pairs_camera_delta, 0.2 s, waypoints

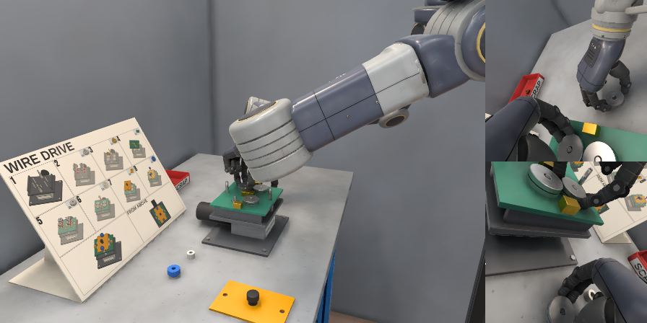R 60 114 1107, 0 95 33, -91 13 -38, 36, tips 15 22 124, 23 73 126, 6 73 125, -10 40 66, -21 39 60. L 8 59 962, 0 95 33, 39 30 -87, 33, tips 14 -23 124, 24 -71 126, 6 -70 125, -10 -42 56, -22 -42 51. Base. Camera 486, 0 -94 -33

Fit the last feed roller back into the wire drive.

R: position x=+0 y=+0 z=+0 grip=-5 thumb thumb_x=+0 thumb_y=-1 thumb_z=+0 index index_x=+0 index_y=-5 index_z=+0 middle middle_x=+0 middle_y=-5 middle_z=+0 ring ring_x=+0 ring_y=+0 ring_z=+0 little little_x=+0 little_y=+0 little_z=-1 | L: position x=+0 y=-3 z=-1 grip=+4 thumb thumb_x=+0 thumb_y=+3 thumb_z=+0 index index_x=+0 index_y=-1 index_z=+0 middle middle_x=-1 middle_y=-1 middle_z=+0 ring ring_x=+0 ring_y=+0 ring_z=+0 little little_x=+0 little_y=+0 little_z=+0
